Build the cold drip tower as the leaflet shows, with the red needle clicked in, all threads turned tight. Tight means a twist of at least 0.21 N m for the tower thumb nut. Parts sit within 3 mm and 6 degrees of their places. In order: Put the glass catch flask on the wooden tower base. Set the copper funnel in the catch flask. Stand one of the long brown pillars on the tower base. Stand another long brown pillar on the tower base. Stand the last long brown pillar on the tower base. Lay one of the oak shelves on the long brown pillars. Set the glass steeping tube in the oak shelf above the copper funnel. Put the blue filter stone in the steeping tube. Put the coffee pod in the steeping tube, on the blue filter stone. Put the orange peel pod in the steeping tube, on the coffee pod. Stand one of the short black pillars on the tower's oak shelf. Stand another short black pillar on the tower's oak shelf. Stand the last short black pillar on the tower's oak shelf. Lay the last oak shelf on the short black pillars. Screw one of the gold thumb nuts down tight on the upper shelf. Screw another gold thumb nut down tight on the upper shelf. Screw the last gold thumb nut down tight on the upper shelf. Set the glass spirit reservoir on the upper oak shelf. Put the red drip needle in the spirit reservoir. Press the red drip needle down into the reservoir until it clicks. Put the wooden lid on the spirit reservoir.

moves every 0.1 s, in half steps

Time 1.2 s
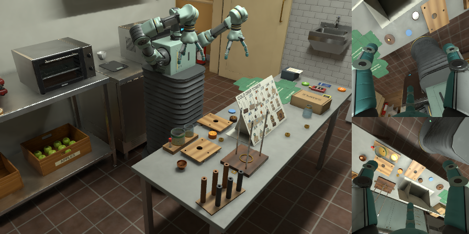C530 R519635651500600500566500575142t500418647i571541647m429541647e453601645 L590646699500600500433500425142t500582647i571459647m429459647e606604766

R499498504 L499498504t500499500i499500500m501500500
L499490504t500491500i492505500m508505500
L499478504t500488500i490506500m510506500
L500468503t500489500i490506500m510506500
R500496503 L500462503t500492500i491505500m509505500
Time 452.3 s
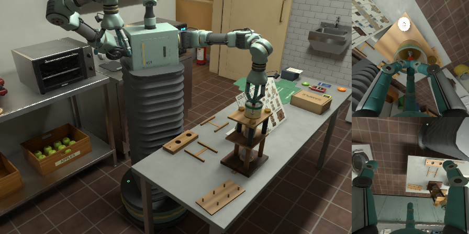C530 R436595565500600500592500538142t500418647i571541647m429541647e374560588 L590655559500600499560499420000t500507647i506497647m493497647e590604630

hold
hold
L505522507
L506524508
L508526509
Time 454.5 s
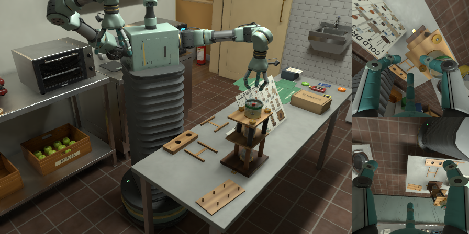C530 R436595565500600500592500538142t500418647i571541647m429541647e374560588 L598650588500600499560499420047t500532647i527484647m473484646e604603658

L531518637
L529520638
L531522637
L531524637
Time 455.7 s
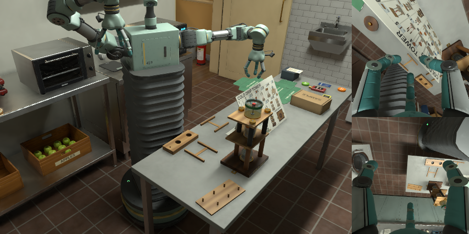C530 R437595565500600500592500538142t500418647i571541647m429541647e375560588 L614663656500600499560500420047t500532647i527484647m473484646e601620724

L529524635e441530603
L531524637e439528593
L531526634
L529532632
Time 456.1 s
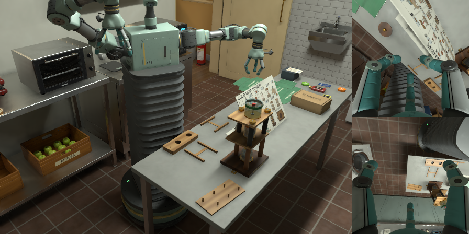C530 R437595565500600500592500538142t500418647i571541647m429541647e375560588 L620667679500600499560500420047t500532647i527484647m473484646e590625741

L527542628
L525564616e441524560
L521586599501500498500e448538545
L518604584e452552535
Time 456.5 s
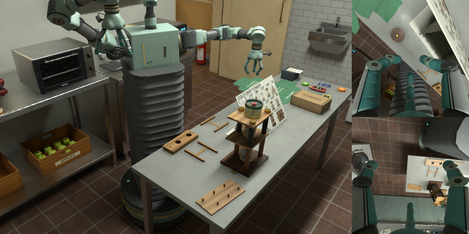C530 R436595565500600500592500538142t500418647i571541647m429541647e375561588 L624678699500600500560500420047t500532647i527484647m473484646e580629752

L516612574e457554526
L514620564e466556515
L510626556e469562508
L508630546
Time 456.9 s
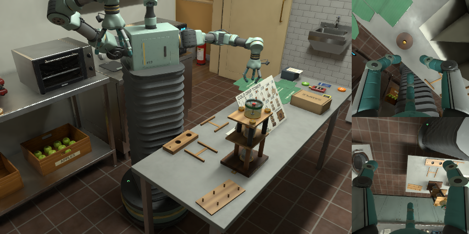C530 R437595565500600500592500538142t500418647i571541647m429541647e375560588 L627698710500600500560500420047t500532647i527484647m473484646e573638756

L506630539
L504632532e482568487
L503628524e486572480
L500610516
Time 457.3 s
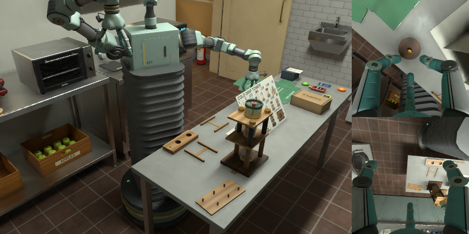C530 R437595565500600500592500538142t500418647i571541647m429541647e375560588 L628720716500600500560500420047t500532647i527484647m473484646e570649754

L499586507
L497552503
hold
hold
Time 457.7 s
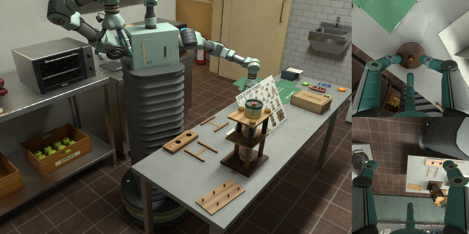C530 R437595565500600500592500538142t500418647i571541647m429541647e375560588 L628732717500600500560500420047t500532647i527484647m473484646e570655751

hold
hold
L499498502
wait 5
L496496499
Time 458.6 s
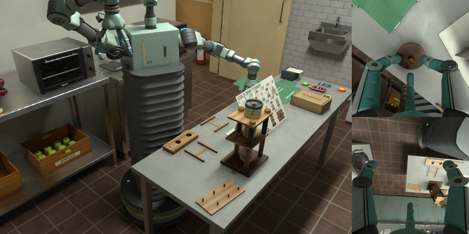C530 R437595565500600500592500538142t500418647i571541647m429541647e375560588 L628732717500600500560500420047t500532647i527484647m473484646e569656751

hold
hold
hold
L498506499t500496500i495503499m503502500
L498514499t500495500m504502500
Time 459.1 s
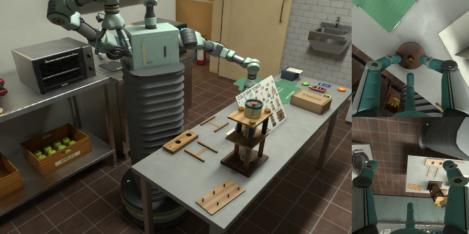C530 R437595565500600500592500538142t500418647i571541647m429541647e375560588 L628733717500600500560500420045t500531647i526485647m473484646e569656751

L498524499t500495500i495503500m504502500
L498526499t500495500i496502500m504502500
L498524499t500495500i496502500m504502500
L497518500t500495500i496503500m504502500
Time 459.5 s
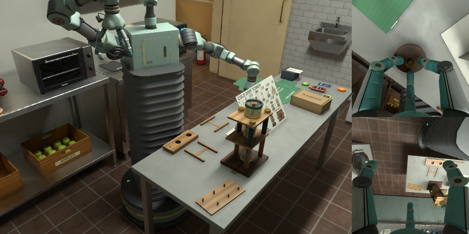C530 R437595565500600500592500538142t500418647i571541647m429541647e375560588 L628737716500600500560500420033t500524647i521488647m478487646e570658750

L499510502t500495500i496503500m504502500e498514493
Lt500495500i496502500m504503500
Lt500495500i495502500m504503500
Lt500495500i496502500m504503500
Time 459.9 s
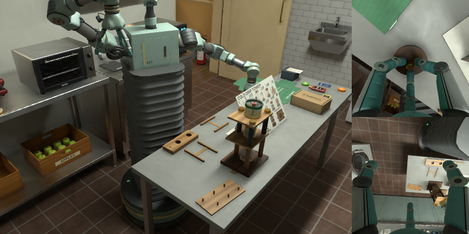C530 R437595565500600500592500538142t500418647i571541647m429541647e375560588 L628739716500600500560500420021t500517647i516491647m483490647e569660749

Lt500495500i496503500m504502500
Lt500495500i496503500m504502500
Lt500501500i500501500m504502500
Lt500497498i496503497m503502498
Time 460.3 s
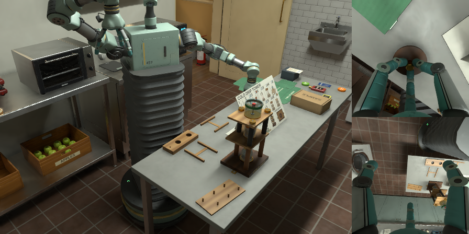C530 R437595565500600500592500538142t500418647i571541647m429541647e375560588 L628739716500600500560500420015t500514647i514492648m486492647e569660749

L497498500t500490495i488507493m511506494
L497494500t500486494i483509491m514508492
L497478500
L497458500t500489494i485509491m513508492
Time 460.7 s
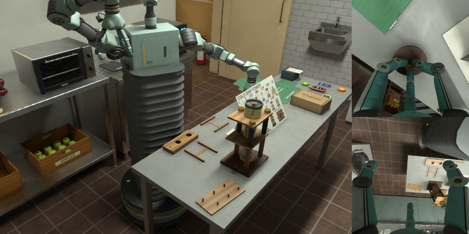C530 R437595565500600500592500538142t500418647i571541647m429541647e375560588 L628738716500600500560500420012t500512646i513492647m487492646e569659749

L497432500
L497416500e506456521
L499414502t500487494i483510490m515509491e506458518
L499426502t500486493i482511489m517510490
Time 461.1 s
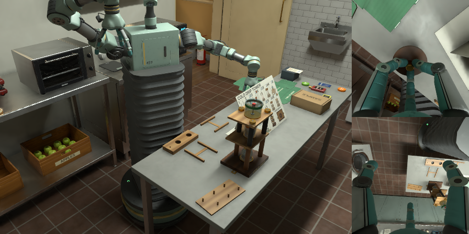C530 R437595565500600500592500538142t500418647i571541647m429541647e375560588 L628726716500600500560500420012t500513646i512492647m487493646e570653753

L499452502t500484492i480513487m519510488
L497474500
L497490500
Lm519511488
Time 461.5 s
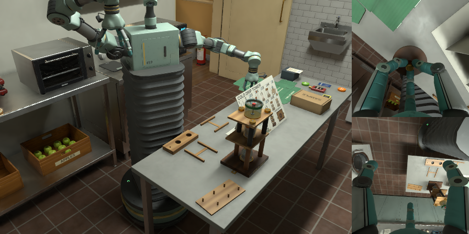C530 R437595565500600500592500538142t500418647i571541647m429541647e375560588 L628721716500600500560500420012t500512646i513492647m487493646e570649754

hold
hold
L495474496
L495448488
L493412478e512458508
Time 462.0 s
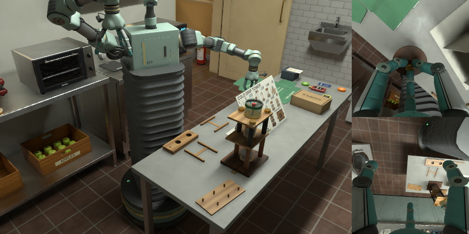C530 R437595565500600500592500538142t500418647i571541647m429541647e375560588 L628716715500600500560500420012t500512646i513493647m487493646e570648754

L491390471e516452506
L489374464
L487368457
L484370447e532440490
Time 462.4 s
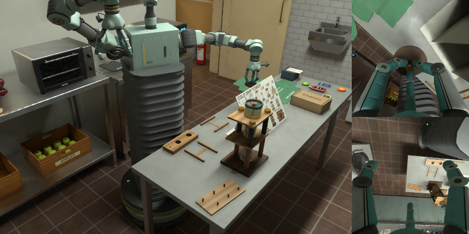C530 R437595565500600500592500538142t500418647i571541647m429541647e375560588 L627696709501600500560500420012t500512646i513493647m487493646e573638756

L481374439e537448481
L479380429
L478386421
L474398410
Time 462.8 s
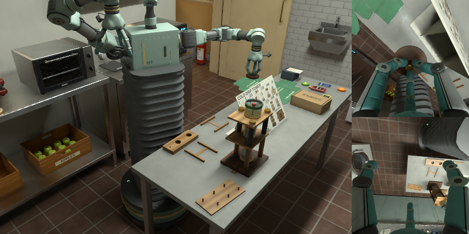C530 R437595565500600500592500538142t500418647i571541647m429541647e375560588 L624676696500600500560500420012t500512646i513493647m487493646e580630752

L472410397
L468428386e565474430
L466442379e570482412
L466456374
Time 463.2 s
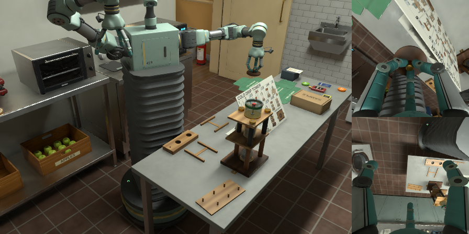C530 R437595565500600500592500538142t500418647i571541647m429541647e375561588 L619665677500600500560500420012t500512646i513493647m487493646e590624741

L466462371
L464468370
L464468370
L463468368
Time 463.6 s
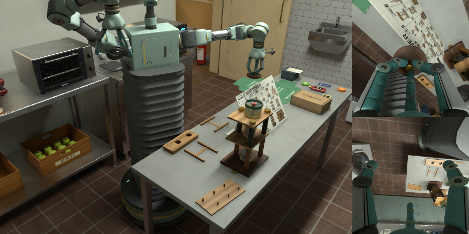C530 R437595565500600500592500538142t500418647i571541647m429541647e375560588 L614660655500600500560500420012t500512646i513493647m487493646e601620724

L463468368
L463470368
L464470370
L464468370
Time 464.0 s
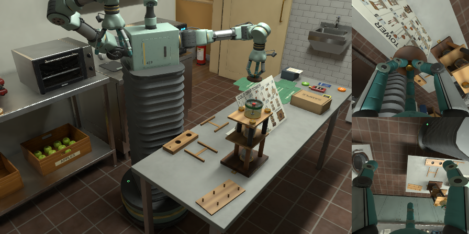C530 R437595565500600500592500538142t500418647i571541647m429541647e375560588 L609655632500600500560500420012t500512646i513493647m487493646e608614703

L464468370e510464364
L464468370e501460364
L464468370e492460362
L464468370e483468362
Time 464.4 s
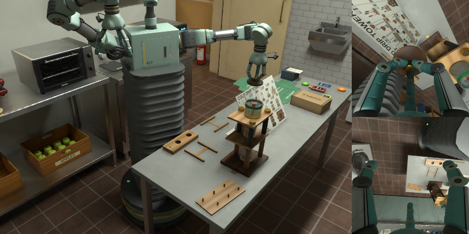C530 R437595565500600500592500538142t500418647i571541647m429541647e374560588 L604650610500600501560501420012t500512646i513493647m487493646e609608681

L463468368
L463470368498498499500
L464470370
L464472370
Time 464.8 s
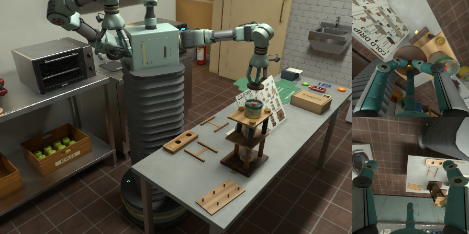C530 R437595565500600500592500538142t500418647i571541647m429541647e374560588 L598646587500600501561500420012t500512646i513493647m487493646e604603659

L464474370
L464476370
L466480376
L474500404
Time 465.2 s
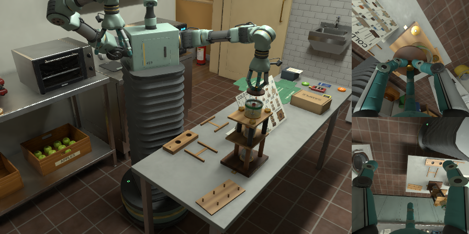C530 R436595565500600500592500538142t500418647i571541647m429541647e374560588 L593643565500600501561500420012t500512646i513493647m487493646e593598637

L481520436
L490524468
hold
hold
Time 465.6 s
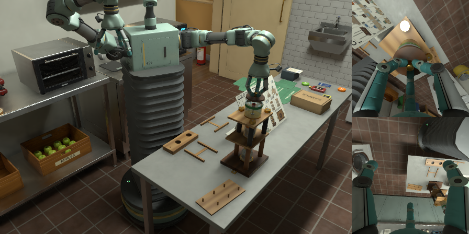C530 R436595565500600500592500538142t500418647i571541647m429541647e374560589 L591646559500600500561500421012t500512646i513493647m487493646e587600629

hold
hold
hold
hold
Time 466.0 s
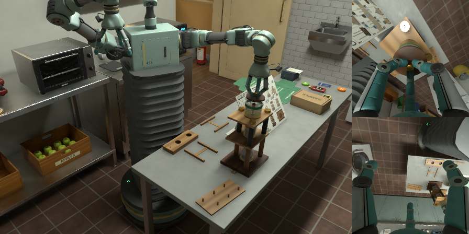C530 R436595565500600500592500538142t500418647i571541647m429541647e374560588 L592646559501600500561500421012t500512646i513493647m487493646e588600629

hold
L499498504
hold
hold
L498510509501500498500
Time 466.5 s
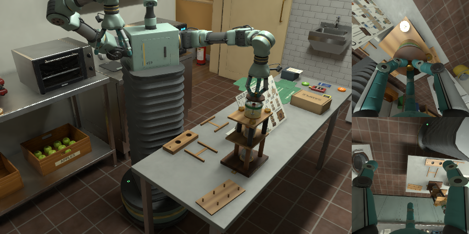C530 R436595565500600500592500538142t500418647i571541647m429541647e374560588 L592646559501600500561500420012t500512646i513493647m487493646e588600629

L497522510500500497500
L496530507
L498526506
L499518504
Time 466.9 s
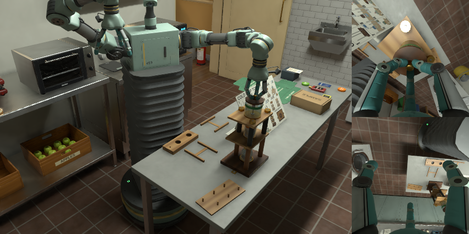C530 R436595565500600500592500538142t500418647i571541647m429541647e374560588 L591651560502600500561499421012t500512646i513493647m487493646e589603630

hold
hold
hold
hold
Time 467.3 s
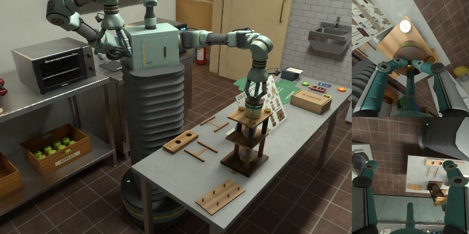C530 R436595565500600500592500538142t500418647i571541647m429541647e374560588 L591652560502600500561499420012t500512646i512493646m487493646e589603630

hold
L499500502
L498500499
hold
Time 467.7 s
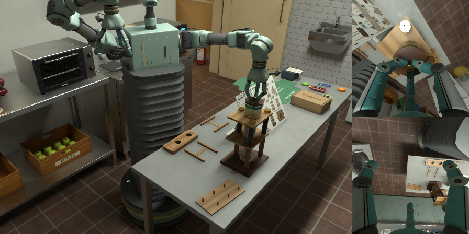C530 R436595565500600500592500538142t500418647i571541647m429541647e374560588 L591652559502600500561499421012t500512646i512493646m487493646e589603630

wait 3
Lt500492496i489507494m510505495
Lt500499500i499500500m501500500
Lt500502500i501499500m499499500
Lt500503500i502499500m498499500
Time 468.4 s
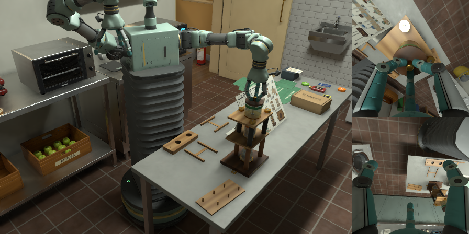C530 R436595565500600500592500538142t500418647i571541647m429541647e374560588 L591652559502600500561499420016t500514647i514491647m486492646e589603629

Lt500504499i503499499m497499499
Lt500508500i507497500m493496500
Lt500516500i515492499m486492500
L499496504t500520500i522487499m483490501
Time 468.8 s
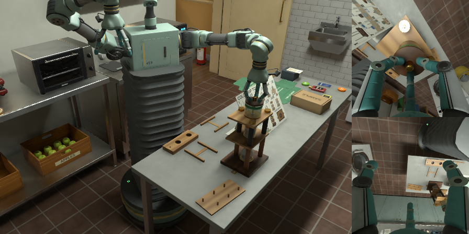C530 R436595565500600500592500538142t500418647i571541647m429541647e374560588 L591652559502600500561499420038t500527647i524486646m477487646e589603629

Lt500518500i517490500m484491501
Lt500508500i507496500m487492500
Li499500501m490494500
Lt500499500
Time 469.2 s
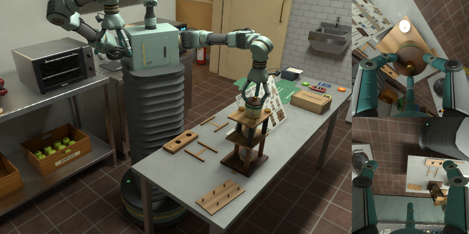C530 R436595565500600500592500538142t500418647i571541647m429541647e374560588 L591652559502600500561499420066t500539647i534480646m462478646e589603630

Lm498499500
Li499501500m505503500
Lm506504500
hold
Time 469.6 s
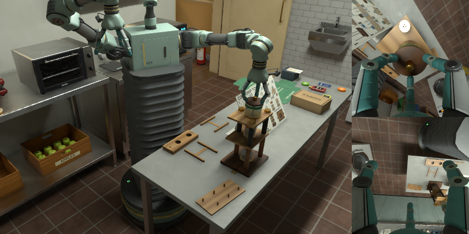C530 R436595565500600500592500538142t500418647i571541647m429541647e374560588 L591652559502600500561499420063t500538647i533481647m464479646e589603630

Lm504502500
hold
L500486503m504502500
L500466503
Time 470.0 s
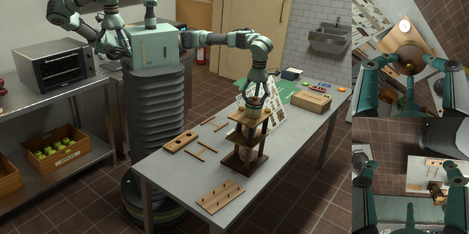C530 R436595565500600500592500538142t500418647i571541647m429541647e374560588 L591651559502600500561499420062t500538647i533481647m466480647e589603629

L494448513m504502500
L484438531
L472440555m500500499
L460446574m499499500
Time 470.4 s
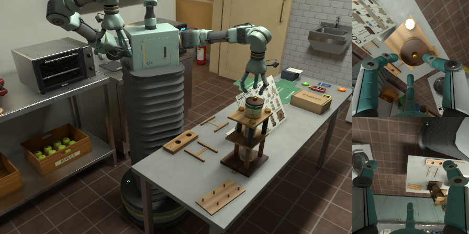C530 R436595565500600500592500538142t500418647i571541647m429541647e374560588 L588642564502600500561499420059t500538647i533481647m469482646e590598633

L454454585
L450460589
L456464583m499500500
L460470571503500500500
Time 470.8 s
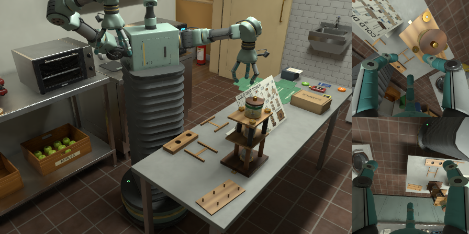C530 R436595565500600500592500538142t500418647i571541647m429541647e374560588 L581635578502600499561498420060t500538647i533481647m467481647e596595643

L472476552
L481486531
hold
hold
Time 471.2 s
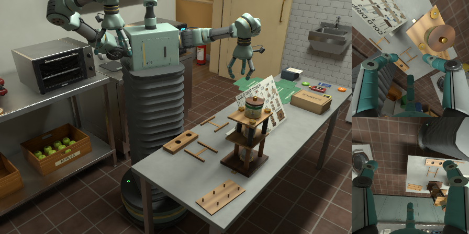C530 R436595565500600500592500538142t500418647i571541647m429541647e374560588 L578633583502600501561499420060t500538647i533481647m467481647e597593647

hold
hold
hold
hold
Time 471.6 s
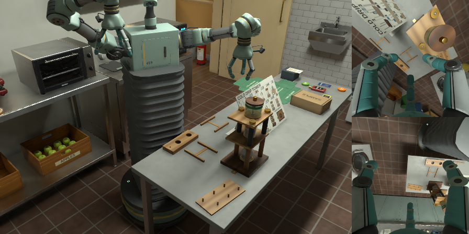C530 R436595565500600500592500538142t500418647i571541647m429541647e374560588 L578633583502600501561499420060t500538647i533481647m467481647e597593647

hold
hold
hold
hold
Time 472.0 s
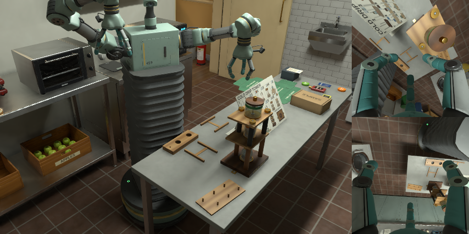C530 R436595565500600500592500538142t500418647i571541647m429541647e374560588 L578633583502600501561499420060t500538647i533481647m467481647e597593647

done
